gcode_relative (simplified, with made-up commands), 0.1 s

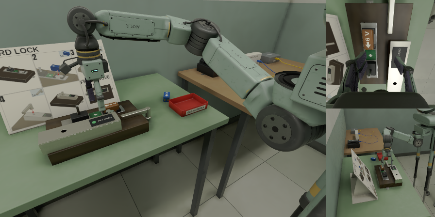R 684 309 945, 0 0 -100, -100 9 0, 73. Base. Camera 142 446 1239, 68 -52 -53, -60 -80 2

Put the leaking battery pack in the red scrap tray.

G91 G1 X7.8 Y-13.3 Z-9.3
